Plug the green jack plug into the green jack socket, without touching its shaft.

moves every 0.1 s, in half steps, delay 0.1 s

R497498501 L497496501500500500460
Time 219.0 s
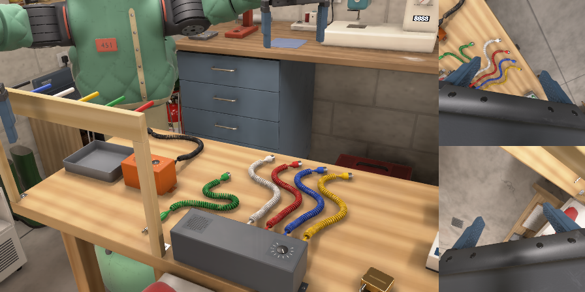C528 R398570394500600500598500522110e293532464 L537555468500600500598500522110e597519578

L487502494498504499460
L474510483496508499460
L451522468494514498460
L432534451490520499468e478492432
L420542441488524498500e474492424
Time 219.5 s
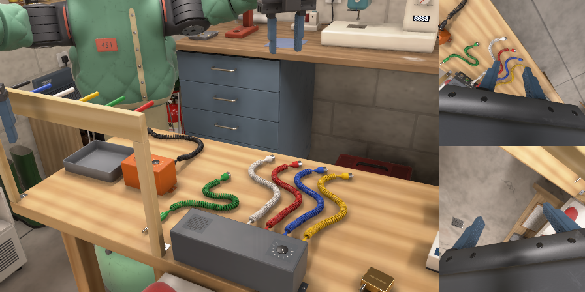C528 R398570393500600500598500522110e293532464 L528560461501600495599500512032e595518571

R497496503 L417546438485526500500e471498419
L415548437485528500500e470502417
L415548437485528501500e468506416
L416548440485528501500e467512418
R499498502 L417550438485528501500e464518415
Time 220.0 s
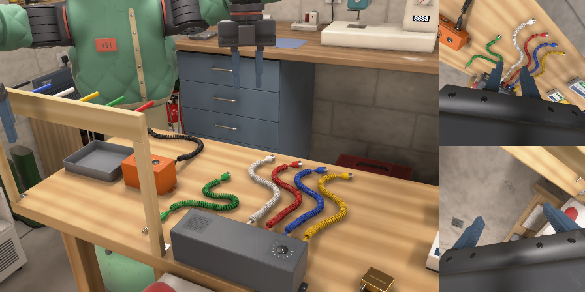C528 R397570394500600500598500522110e293532464 L507573444498599484599500488032e588518552

L415554437485528501500e462522415
L417554438486528504500e461526416
L419556439486528506500e462532421
R499496504 L421558439486528506500e462538423
L424560442486526506500e461546425
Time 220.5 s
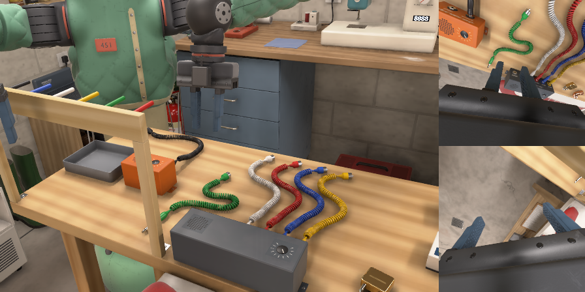C528 R397570393500600500598500522110e293532464 L485589428490596474593500463032e578523533

L426564443486526506500e460550427
L433568447487526507500e462552433
L444568453489526507500e466556441
L461556464490520505500e476552457
L474546475492514504500e481544467
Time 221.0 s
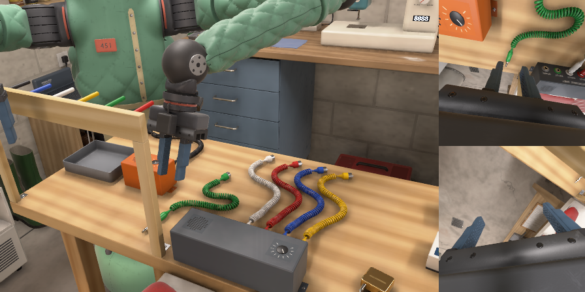C528 R397570393500600500598500522110e293531464 L469607414478592469582500443032e570534519

L488524490495508503500e488530479
L496508499e492516487
Le493512489
hold
hold
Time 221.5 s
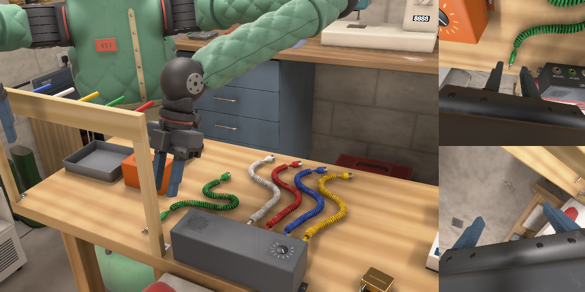C528 R397570394500600500598500522110e292532464 L467610413476591467580500440032e570537518

hold
L501496503
L503494503
hold
hold
hold
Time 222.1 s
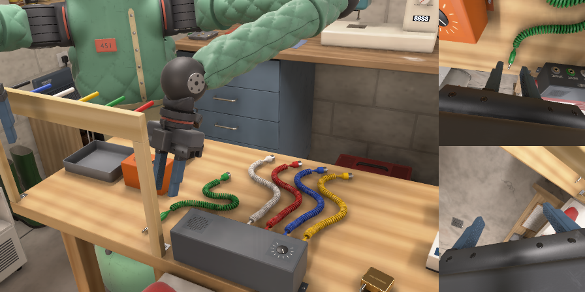C528 R397570393500600500598500522110e293532464 L467610413476591467580500440032e570537518

L495514496
L490532491
L488546486
L488546484
L489540488
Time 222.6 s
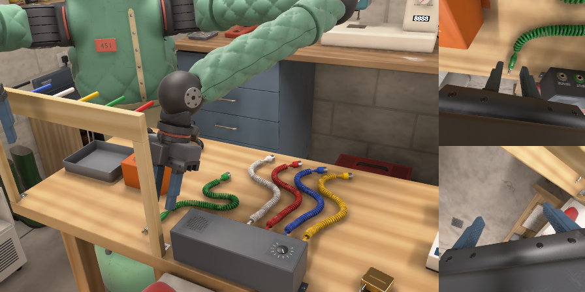C528 R397570393500600500598500522110e293532464 L464620409476592468580500440032e567541514

L492524493
L496510499
hold
hold
L501496503499500502468
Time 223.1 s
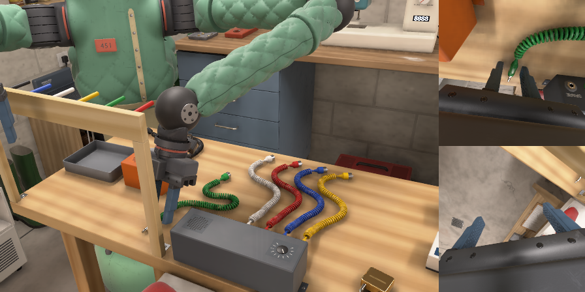C528 R397570394500600500598500522110e293532464 L464622408476591467580500440032e566543513

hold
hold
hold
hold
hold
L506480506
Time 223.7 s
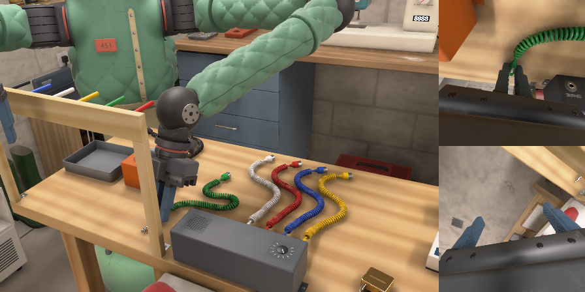C528 R397570393500600500598500522110e293532464 L464622408475591467580500440012e566544513

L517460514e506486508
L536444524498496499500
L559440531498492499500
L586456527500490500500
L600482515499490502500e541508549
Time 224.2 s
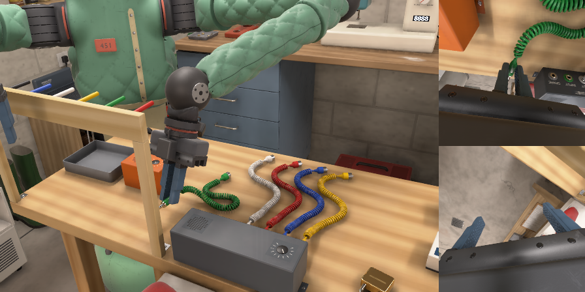C528 R397570394500600500598500522110e292531464 L473611413477591465582499443013e575538523

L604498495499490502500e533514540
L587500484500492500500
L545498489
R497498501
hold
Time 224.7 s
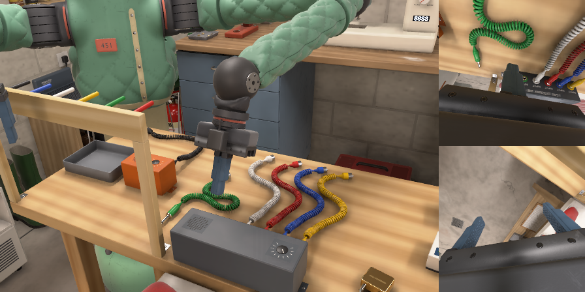C528 R398570393500600500598500522110e293532464 L493611411478591464586500449000e581539531

R499496504 L494496505500500500532
L484498505503500499500
L468502509506500495500
L446504512511500493500
L430504516513498492500
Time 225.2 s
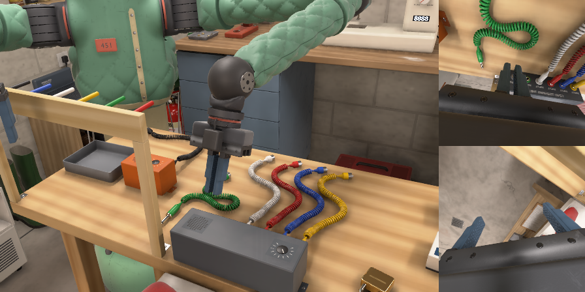C528 R398570394500600500598500522110e293532464 L488611413480592467586500449029e578538527

L424502516513498492500e445486436
L434502515513498493500e449488444
L451500514510500495500
L469500511508500496500
R503496503
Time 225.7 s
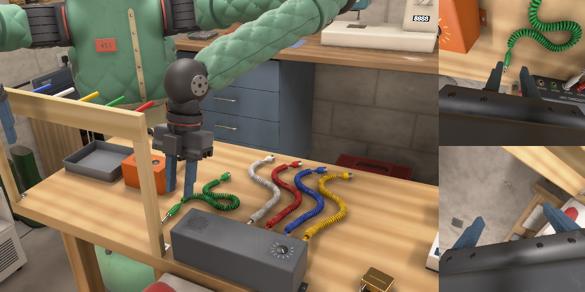C528 R397570393500600500598500522110e293532464 L472613416487597477587500450032e568534516

L497498503
hold
hold
hold
L501500503
L501510498
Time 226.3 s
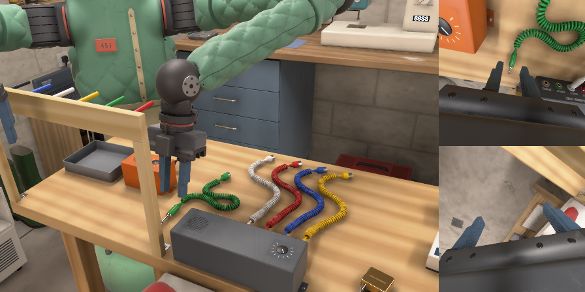C528 R397570393500600500598500522110e293532464 L471613416487597478587500450032e567534516

R501496503 L497524495500498500500
L496532492500496500500
L496534492
L497528495498498499500
R501496504 L499520497
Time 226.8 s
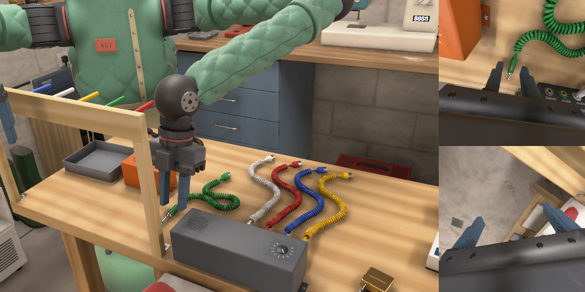C528 R397570393500600500598500522110e293532464 L470621414488597477588500452032e565538513

hold
L501500503
L501498504500500500468
hold
hold
hold
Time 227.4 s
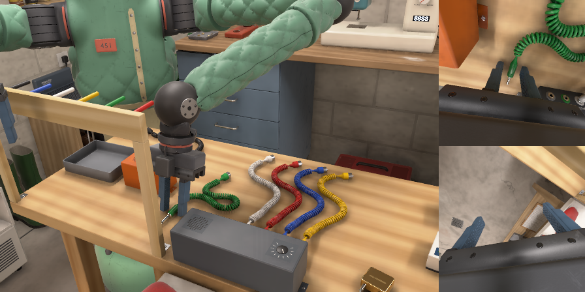C528 R397570393500600500598500522110e293532464 L470623414488597477588499452014e565539513

hold
hold
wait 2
L503482503
L511466506
L529450507499500502500e510486514
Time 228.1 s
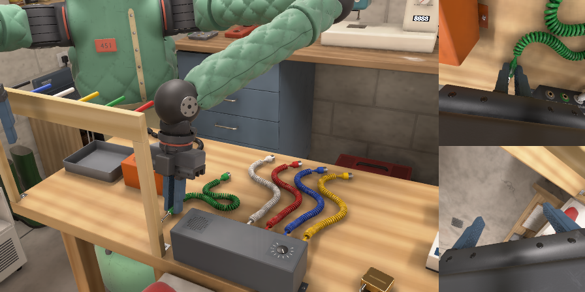C528 R397570393500600500598500522110e293532464 L471620414488597477588499452012e566537514

L549446503
L571458493
L585478485
L588494482497500501500
L584502480e518518516
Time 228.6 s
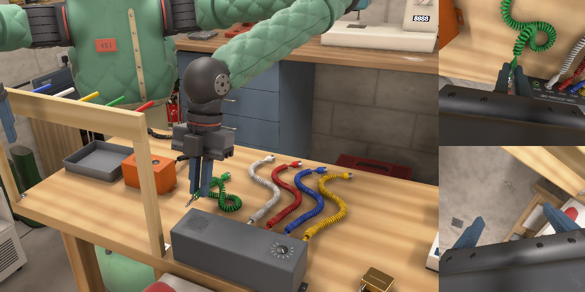C528 R397570393500600500598500522110e293532464 L489612411487596476588500452012e574536523

L564510478
L543514478
R497498503 L520520483
L506518487
L498510493
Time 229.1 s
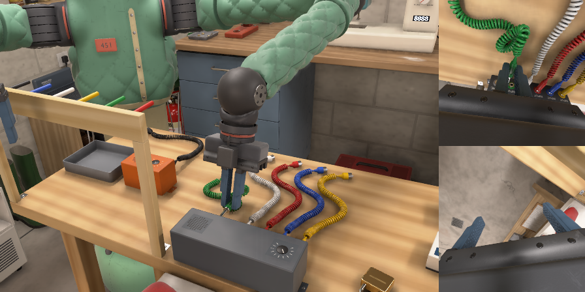C528 R397570393500600500598500522110e293532464 L499617406487596476588500452012e575539524

hold
L501496503
R501496503
R501496503
hold
